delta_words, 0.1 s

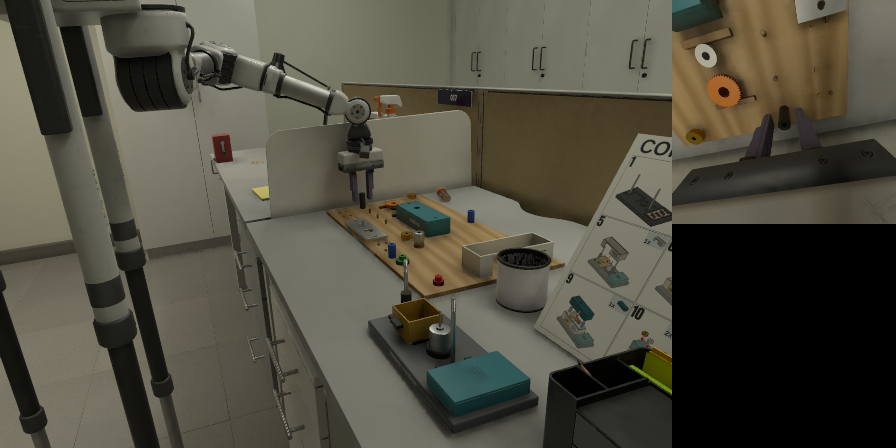R 47 338 1208, 0 100 0, -95 0 -32, 30. Base. Camera 382, -2 32 95, 100 7 0

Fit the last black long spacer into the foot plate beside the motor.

R right 0 close 18 B500500500
